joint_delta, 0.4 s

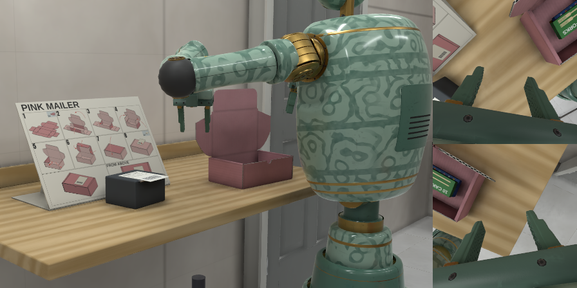R joints 93 55 -78 133 120 -107 72, 395 -179 217, 15 13 -98, 63 -77 0, 62. L joints 66 72 -54 131 119 -104 36, 394 275 189, 14 -20 -97, -79 -62 1, 61. Torso joints 313. Base. Camera -771 1387 386, 69 -71 -15, -72 -70 1

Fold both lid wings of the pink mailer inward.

R501500500500501500501500 L595429463478556394669500 B500500500
